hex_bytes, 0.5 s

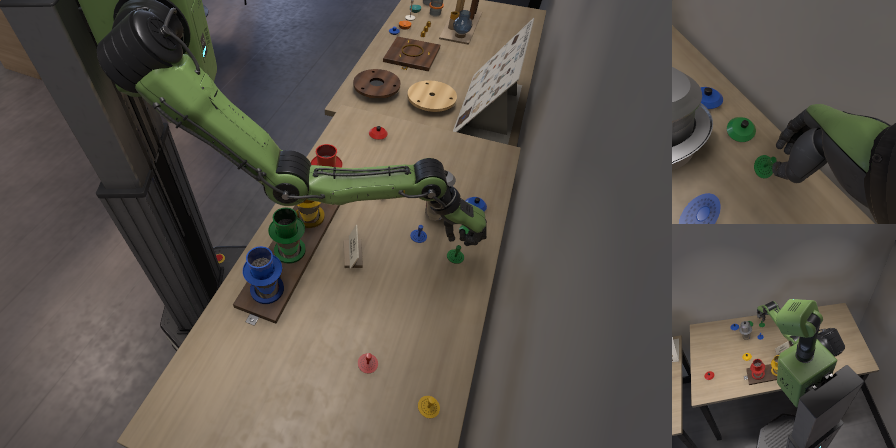R 291 823 637, 0 100 0, 99 0 -14, 20, tips 15 30 124, 24 65 126, 7 65 125, -10 40 66. Base. Camera 900, 0 77 64, 100 0 0

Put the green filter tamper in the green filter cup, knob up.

80582E8418018057EECAA800800800800800800800800800800800800800800800
